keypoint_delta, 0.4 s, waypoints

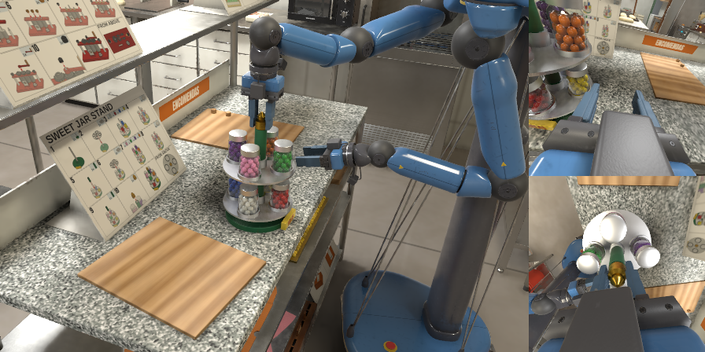R 14 492 1133, 0 100 -1, -94 0 33, 31. L 145 645 1254, -90 26 36, 37 0 93, 61. Base. Camera 1623, 2 50 87, 100 -4 0

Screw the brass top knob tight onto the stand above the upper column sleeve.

R502499502458501500541501504 L501500501500499500500499500 B500500500
